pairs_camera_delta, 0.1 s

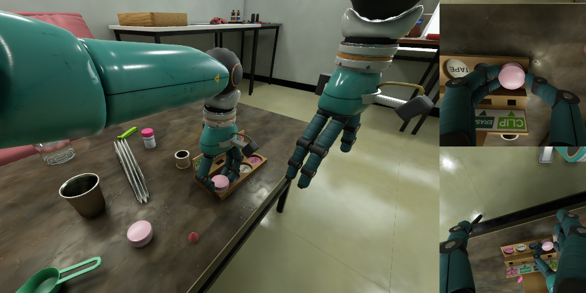R 181 21 327, 0 84 55, -82 31 -48, 126, tips 0 -75 146, 12 74 147, -12 74 147. L 0 76 435, 0 83 55, -69 40 -60, 35, tips 0 26 145, 12 -26 146, -12 -25 146. Base. Head -34 34. Camera 337, 0 -83 -56

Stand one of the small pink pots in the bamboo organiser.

R: position x=+0 y=+0 z=+0 thumb thumb_x=+0 thumb_y=+0 thumb_z=+0 index index_x=+0 index_y=+0 index_z=+0 middle middle_x=+0 middle_y=+0 middle_z=+0 | L: position x=+0 y=+0 z=+0 grip=-15 thumb thumb_x=+0 thumb_y=-5 thumb_z=-1 index index_x=+0 index_y=+3 index_z=+0 middle middle_x=+0 middle_y=+3 middle_z=+0 | base forward=+0 left=+0 turn_left=+0.0
